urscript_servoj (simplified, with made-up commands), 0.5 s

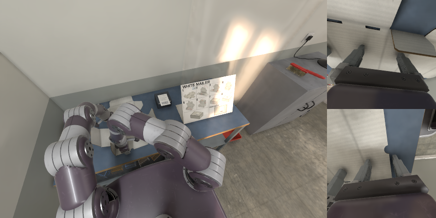R joints -47 54 23 82 -11 17 -35, 363 118 15, 8 0 -100, -100 -5 -8, 60. L joints 2 60 32 50 25 40 -109, 547 147 18, 1 -27 -96, 100 3 0, 93. Torso joints 804. Base. Head -18 53. Camera 9 -23 832, 57 -18 -80, -31 -95 0
right: servoj([-0.8210, 0.9499, 0.4093, 1.4248, -0.1955, 0.3037, -0.6110])
right: rq_move(91)
left: servoj([0.0374, 1.0458, 0.5631, 0.8785, 0.4295, 0.7030, -1.9106])
left: rq_move(3)
set_torso([0.804])
set_base([0.000, 0.000, 0.0000])
set_head([-0.3125, 0.9264])

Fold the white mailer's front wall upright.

right: servoj([-0.7985, 0.9785, 0.3859, 1.3877, -0.1877, 0.3312, -0.6424])
right: rq_move(92)
left: servoj([0.0370, 1.0864, 0.5593, 0.8583, 0.4334, 0.7091, -1.9205])
left: rq_move(1)
set_torso([0.802])
set_base([0.000, 0.000, 0.0002])
